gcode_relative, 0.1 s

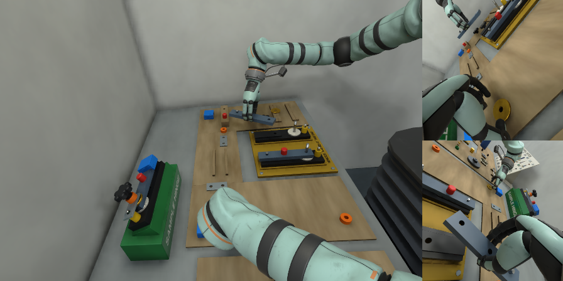R 451 -354 93, 1 -1 -100, 52 85 0, 24, tips 13 19 104, 20 56 105, 6 56 105. L 539 0 17, 5 0 -100, -1 100 0, 29, tips 13 -10 91, 13 -68 91, 5 -37 63. Base. Camera 528 300 501, 8 -79 -60, -99 -2 -11

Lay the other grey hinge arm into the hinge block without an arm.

T1 G91 G1 X-20.0 Y5.1 Z3.2 A0.0 B-0.1 C7.9 S9.4
T2 G91 G1 X-0.2 Y0.1 Z-5.5 A0.0 B0.0 C0.0 S29.2
